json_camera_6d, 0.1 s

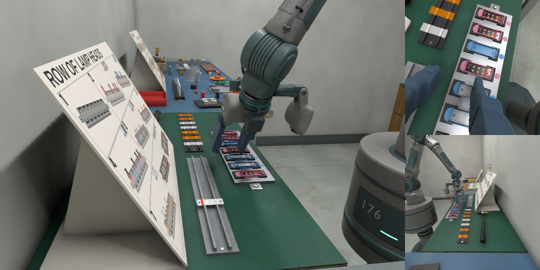R 87 26 706, -12 65 75, 99 -1 16, 49. Base. Camera 310, 2 -94 -35
{"arm": {"position": [0.087, 0.026, 0.706], "rotation": [-0.115, -0.757, 0.644, 0.987, -0.011, 0.163], "gripper": 0.049}, "base": [0.000, 0.000, 0.000]}

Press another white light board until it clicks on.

{"arm": {"position": [0.087, 0.037, 0.711], "rotation": [-0.116, -0.767, 0.631, 0.985, -0.007, 0.173], "gripper": 0.049}, "base": [0.000, 0.000, 0.000]}
